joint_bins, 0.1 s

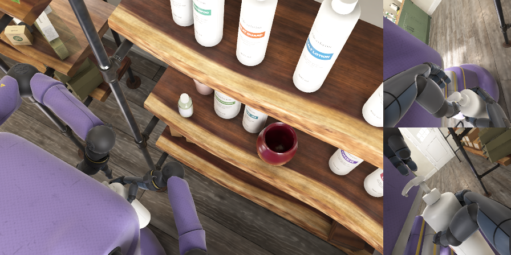R joints 34 21 -53 87 94 -85 3, 287 -27 613, -96 13 -24, 21 91 -35, 58, tips 17 5 106, 26 79 107, 7 79 107. L joints 86 12 -90 116 101 -96 -129, 308 20 737, -10 -36 -93, 66 -73 21, 46, tips 17 -9 105, 26 -71 107, 7 -71 107. Torso joints 169. Camera 215 -397 1879, 29 21 -93, 50 -87 -4

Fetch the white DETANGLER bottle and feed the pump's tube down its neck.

122 134 131 140 122 139 135 134 128 128 128 128 128 128 128 128 128 125 135 130 126 135 138 142 141 128 128 128 128 128 128 128 128 128 128
